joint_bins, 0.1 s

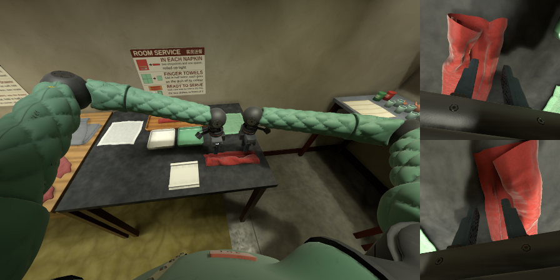R joints 71 60 -87 123 74 -84 -25, 618 -261 856, 0 0 -100, -100 1 0, 34. L joints 92 18 -109 110 84 -72 2, 621 -99 858, 0 0 -100, 100 -1 0, 34. Torso joints 678. Base. Head -7 46. Camera 144 -14 1437, 68 -8 -72, -12 -99 0

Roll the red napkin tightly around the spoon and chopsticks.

127 128 128 128 127 128 128 78 128 128 128 128 128 128 128 78 128 128 128 128 128 128
